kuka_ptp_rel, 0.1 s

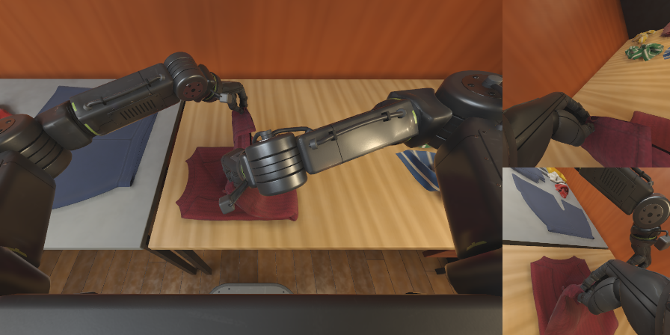R joints 88 25 -95 136 48 -80 81, 354 35 967, -1 0 -100, 83 56 -1, 0, tips 14 37 103, 18 51 106, 2 48 105, -11 45 103, -23 44 92. L joints 74 36 -77 96 62 -51 39, 584 33 967, 0 -25 -97, -88 47 -12, 0, tips 16 -40 101, 18 -52 106, 6 -49 106, -11 -43 102, -23 -45 92. Torso joints 713. Base. Head 0 56. Camera 125 3 1371, 56 0 -83, 0 -100 0

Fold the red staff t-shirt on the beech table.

R: PTP_REL {A1 -0.01, A2 0.15, A3 0.00, A4 0.10, A5 -0.03, A6 0.06, A7 -0.03}
L: PTP_REL {A1 0.03, A2 -0.10, A3 -0.02, A4 -0.03, A5 -0.07, A6 -0.06, A7 0.07}
SET_base({forward 0.0, left 14.6, turn_left -0.02})
